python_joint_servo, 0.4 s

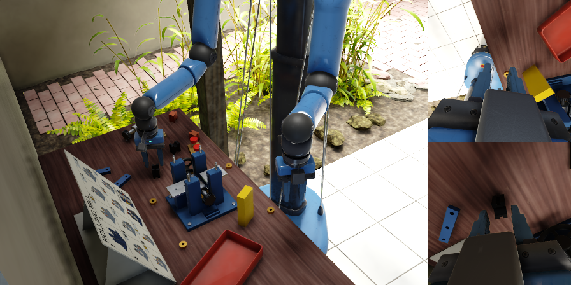R joints 0 8 80 0 -87 137, 480 -213 861, 0 0 -100, -68 73 0, 40. L joints 15 6 100 0 -106 25, 457 316 963, 0 0 -100, 64 -77 0, 30. Torso joints 828. Base. Camera 1221 696 1778, -61 -52 -60, -60 79 -7
right.servo_j([-0.008, 0.133, 1.389, -0.001, -1.526, 2.396])
right.gripper.move(0.040)
left.servo_j([0.262, 0.102, 1.749, 0.002, -1.847, 0.435])
left.gripper.move(0.030)
torso.move(0.828)
base.move(0.000, 0.000, 0.000)

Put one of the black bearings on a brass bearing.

right.servo_j([-0.010, 0.148, 1.293, -0.004, -1.443, 2.395])
